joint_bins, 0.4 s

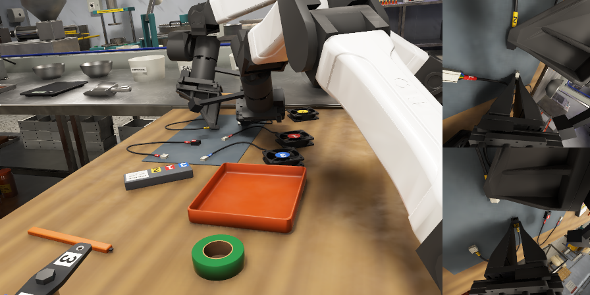R joints 1 55 50 71 61 -15, 519 -221 18, 5 49 -87, -30 84 46, 12. L joints 54 62 51 25 75 -106, 457 -253 14, 17 -68 -71, 17 -69 70, 5. Camera 147 532 275, 40 -84 -35, -91 -40 -9

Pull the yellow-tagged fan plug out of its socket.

129 128 128 129 125 130 100 128 128 128 124 128 128 67
